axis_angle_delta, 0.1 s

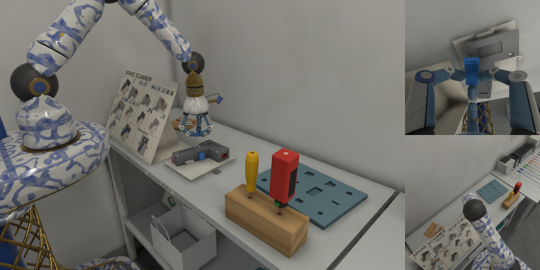R 492 -141 887, 1 1 -100, -73 -69 -2, 25, tips 0 -23 133, 18 10 133, -16 9 132. Base. Camera -65 -868 1303, 57 71 -42, 77 -64 -5

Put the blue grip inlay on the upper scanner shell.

position: -4.5 -1.0 -0.5; rotation: -0.24 0.21 0.95 1.9; gripper: 1.0; thumb: 0.0 0.5 -0.3; index: -0.3 -0.5 -0.3; middle: 0.1 -0.1 -0.1
base: 0.0 0.0 0.0
